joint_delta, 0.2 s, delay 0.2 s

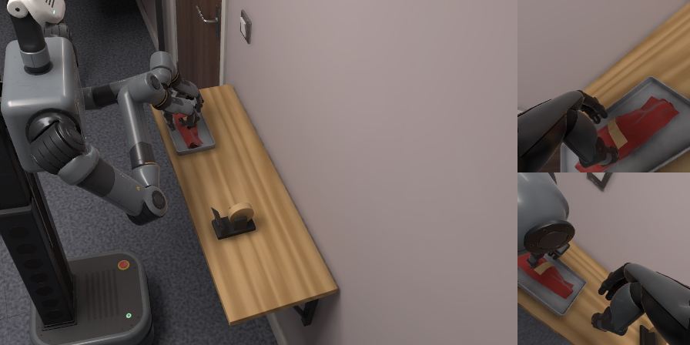R joints 37 14 -67 121 5 -106 72, 410 96 1038, 0 0 -100, 99 15 0, 34, tips 17 21 124, 26 72 125, 6 72 125, -13 40 67. L joints -10 14 -7 124 4 -85 18, 454 287 928, -14 0 -99, -98 -13 14, 54, tips 17 -11 123, 27 -82 124, 6 -82 125, -13 -41 67. Torso joints 761. Base. Camera 254 -1188 2254, 22 63 -74, 97 -24 7

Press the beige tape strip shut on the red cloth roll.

R500500500500500500500499t500499500i500500500m500500500r500500500 L488494487453492557499501t500500500i500500500m500500500r500500500 B500500500
